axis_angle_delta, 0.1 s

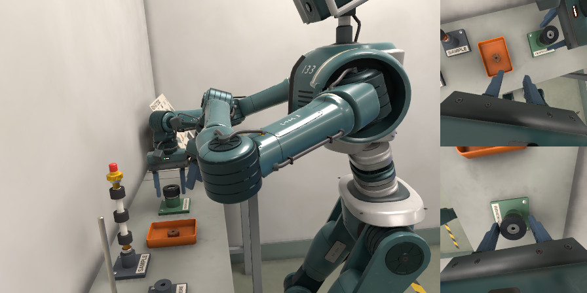R 511 -22 56, 0 3 -100, 97 24 0, 61. L 407 104 136, 35 -13 -93, -33 -94 0, 42. Base. Camera 235 902 441, 12 -96 -26, -99 -11 -8

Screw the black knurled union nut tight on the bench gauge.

right position: 0.0 0.0 0.2; rotation: 0.55 0.02 -0.84 0.6; gripper: 6.4
left position: 0.0 0.0 0.0
base: 0.0 0.0 0.0
